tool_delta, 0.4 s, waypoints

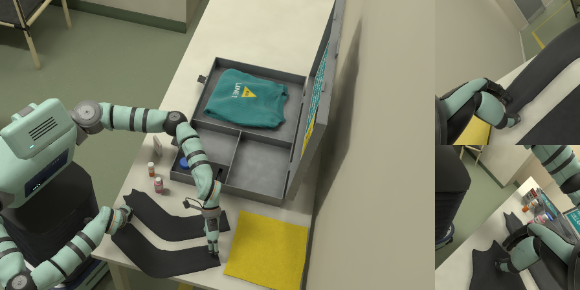R -242 1413 747, -2 100 -4, 34 5 94, 27, tips 13 20 105, 18 59 105, 3 59 105. L 58 1411 671, 3 99 -12, -23 12 97, 27, tips 12 -20 104, 18 -59 105, 3 -60 105. Base. Camera 1426, 5 79 62, 100 -6 0

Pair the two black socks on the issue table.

R499495502501500500474t502520494i500487497m500492498 L499496504502500500474t503474491i499517495m500510498 B500500500
